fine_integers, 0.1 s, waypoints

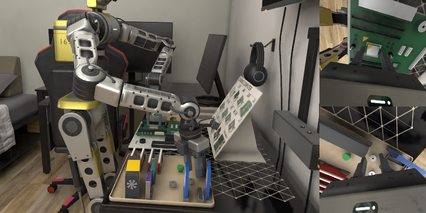R 447 -418 810, 13 11 -98, 63 -78 0, 36. L 279 75 806, 0 0 -100, 100 -1 0, 45. Base. Camera 392 -1267 1228, -6 97 -25, 100 7 2
44737,-41762,80994,-28940,-10283,-2512,3638,27904,7483,80589,-22336,-22026,-22,4549,0,0,0

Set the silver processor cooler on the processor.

44730,-41766,81001,-28943,-10283,-2511,3638,28036,9430,83057,-22502,-21944,49,4549,10,3,-3
